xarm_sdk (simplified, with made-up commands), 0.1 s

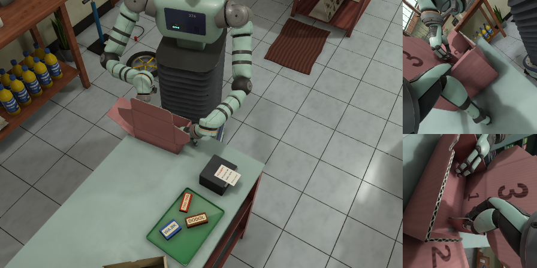R 525 -88 851, 31 -32 -90, 72 69 0, 0, tips 13 34 104, 18 43 105, 7 45 105. L 529 100 813, -1 -10 -100, 13 99 -10, 81, tips 13 18 100, 18 -96 100, 3 -97 101. Base. Camera 1463 382 2180, -58 -13 -80, -23 97 2
right.set_servo_cartesian([524.7, -87.6, 851.3, 179.8, 26.3, 133.5])
right.set_gripper_position(0)
right.move_thumb(12.7, 34.5, 103.8)
right.move_index(18.2, 43.0, 104.8)
right.move_middle(7.2, 44.9, 104.9)
left.set_servo_cartesian([529.4, 99.9, 813.4, -174.3, 0.3, 172.3])
left.set_gripper_position(850)
left.move_thumb(12.7, 17.7, 99.6)
left.move_index(17.7, -95.9, 100.2)
left.move_middle(3.3, -96.6, 101.4)
base.move(0.0, 0.0, 0.0)

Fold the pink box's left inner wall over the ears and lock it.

right.set_servo_cartesian([526.6, -88.5, 846.4, 180.6, 26.1, 133.7])
right.move_thumb(19.0, 66.3, 84.9)
right.move_index(15.1, 22.1, 92.8)
right.move_middle(4.8, 30.9, 97.0)
left.set_servo_cartesian([529.1, 102.9, 798.9, -174.0, -0.3, 172.4])
left.move_thumb(12.7, 17.2, 99.3)
left.move_index(17.8, -95.9, 100.2)
left.move_middle(3.3, -96.8, 101.4)
base.move(-0.1, 0.0, 0.0)
